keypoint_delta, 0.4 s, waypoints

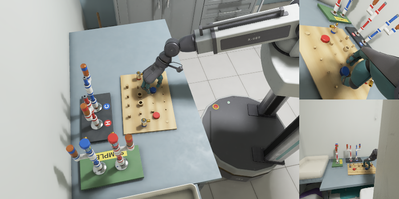R 0 946 690, 1 100 0, -85 1 -52, 43, tips 15 18 122, 24 76 123, 6 76 123, -8 32 78, -18 32 70. Base. Camera 1803, -1 84 55, 100 2 0

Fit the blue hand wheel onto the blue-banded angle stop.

R500510500503500503496500498t500500500i500501501m500500500r500499499l500500500
